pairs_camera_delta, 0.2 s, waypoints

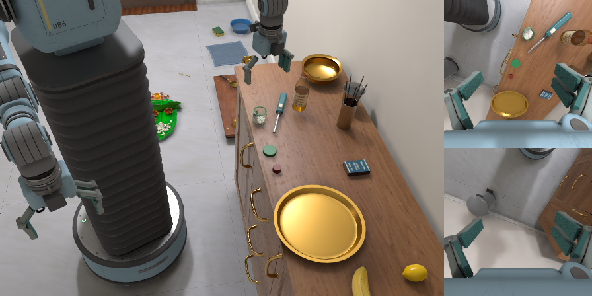R -317 149 840, 0 68 74, 85 -39 35, 120. L 131 -216 1227, 0 68 74, 85 -39 36, 120. Camera 1022, 0 -68 -74

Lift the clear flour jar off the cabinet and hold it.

R: position x=+0 y=+0 z=-1 grip=+1 | L: position x=+0 y=-1 z=+14
